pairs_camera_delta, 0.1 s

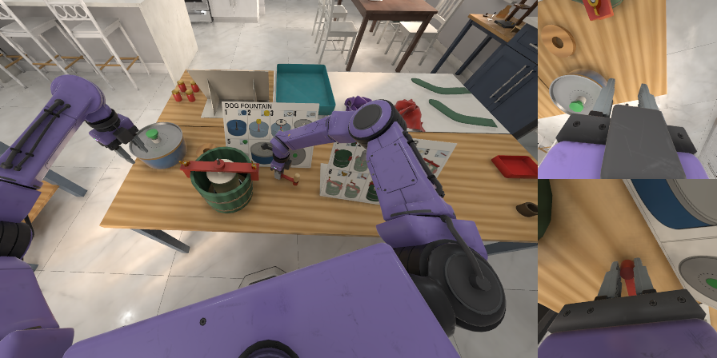R 49 -24 849, 0 54 84, 47 -74 48, 25. L -441 -83 596, 0 54 84, -45 75 -48, 44. Base. Head -16 58. Camera 738, 0 -54 -84

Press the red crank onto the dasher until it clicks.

R: position x=+0 y=-29 z=-47 rotation rx=+0.0 ry=+9.6 rz=+15.1 grip=-25 | L: position x=+0 y=+0 z=-1 | base forward=+0 left=+0 turn_left=+0.0
